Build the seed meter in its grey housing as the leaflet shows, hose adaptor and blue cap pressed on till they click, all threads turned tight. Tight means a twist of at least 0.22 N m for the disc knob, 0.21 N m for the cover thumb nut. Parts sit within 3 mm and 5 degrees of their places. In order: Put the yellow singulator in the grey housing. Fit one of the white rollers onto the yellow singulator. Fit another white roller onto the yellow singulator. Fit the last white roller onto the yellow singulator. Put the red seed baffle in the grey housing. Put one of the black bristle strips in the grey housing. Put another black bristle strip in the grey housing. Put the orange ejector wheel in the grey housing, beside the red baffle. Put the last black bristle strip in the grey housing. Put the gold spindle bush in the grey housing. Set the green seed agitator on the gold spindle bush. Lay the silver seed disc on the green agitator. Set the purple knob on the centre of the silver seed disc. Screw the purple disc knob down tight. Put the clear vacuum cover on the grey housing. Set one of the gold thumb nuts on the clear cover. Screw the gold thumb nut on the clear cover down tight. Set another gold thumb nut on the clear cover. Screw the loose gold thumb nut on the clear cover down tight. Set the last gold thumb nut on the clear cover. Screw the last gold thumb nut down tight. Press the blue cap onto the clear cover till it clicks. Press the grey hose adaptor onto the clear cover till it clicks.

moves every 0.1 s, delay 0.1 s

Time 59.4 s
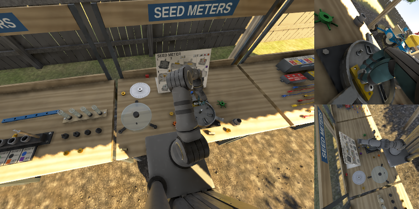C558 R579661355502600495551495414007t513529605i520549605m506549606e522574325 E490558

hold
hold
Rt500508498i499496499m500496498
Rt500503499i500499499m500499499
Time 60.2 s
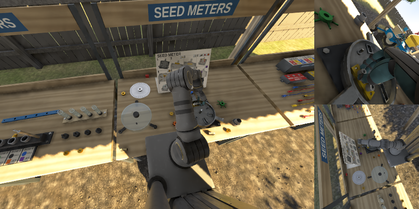C558 R579661355502600495551495414010t513527605i520550605m506550606e522574325 E490558

Rt500495500i500506500m500507500
hold
Rt500497500i500502501m500503500
hold
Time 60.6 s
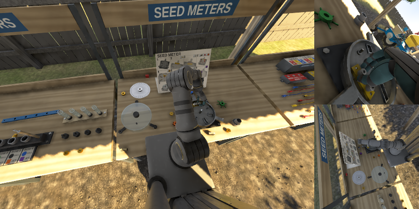C558 R579661355502600495551495414020t512523605i520556605m506556606e522574325 E490558

R500499500i500499500
R499492500
R495483501500497500500t500499500i500501500m500501500
R482466503499490500500t500494500i500507500m500506500e490476481
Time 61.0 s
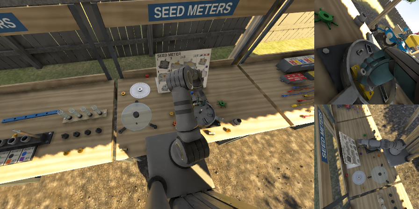C558 R578659355502600495551495414020t512523605i520555605m506556606e522573324 E490558

R465452506498480500500
R444442509497469499500
R429440512496460498500
R421448515495455498500
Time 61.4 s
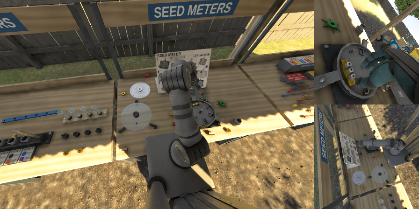C558 R566644357504600494571493430032t512517605i520562605m506562606e517564315 E490558

R419460518495453497500
R421476521496453497500
R424489525497452496500
R428497529498452496500
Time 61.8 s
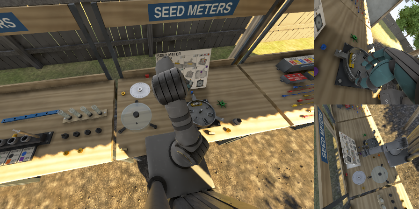C558 R539631363511599493597488478032t512517605i520562605m506562606e509554300 E490558

R431500534498452496500
R435501538499453496500
R439501543500453495500
R444501548501452495500
